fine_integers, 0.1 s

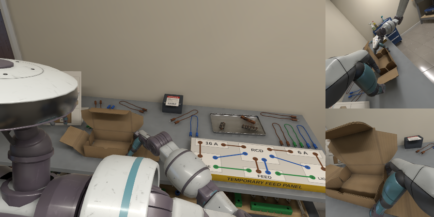R 711 -21 884, 1 68 -73, 100 0 1, 119, tips 19 -14 150, 26 138 146, 9 137 152. L 707 313 1008, 9 -18 -98, -5 98 -19, 25, tips 21 -27 153, 22 -90 154, 9 -54 93. Base. Camera -223 -279 1711, 85 9 -53, 12 -99 3
71134,-2110,88422,-17848,-17881,-7078,11900,1928,-1381,14991,2639,13847,14597,887,13652,15197,70688,31253,100830,-890,30409,-2831,2529,2100,-2651,15274,2190,-9040,15436,891,-5399,9270,0,0,0

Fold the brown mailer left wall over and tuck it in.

71139,-2039,88201,-17805,-17855,-6945,11570,1730,780,15345,2474,12878,14943,888,12265,15367,69761,35388,98031,-870,30987,-3172,2558,2096,-2691,15275,2185,-9053,15432,890,-5399,9272,-1,4,2
